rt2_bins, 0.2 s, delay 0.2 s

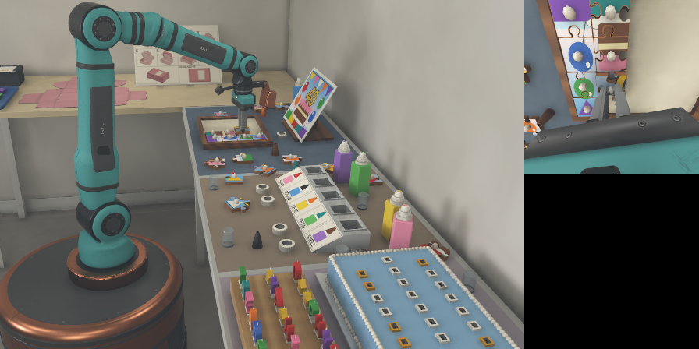R 617 44 55, 0 0 -100, 20 98 -1, 12. Base. Camera -400 -1533 710, 52 74 -41, 82 -57 2

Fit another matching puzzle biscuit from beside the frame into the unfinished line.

0 128 128 125 129 127 128 233 128 128 128
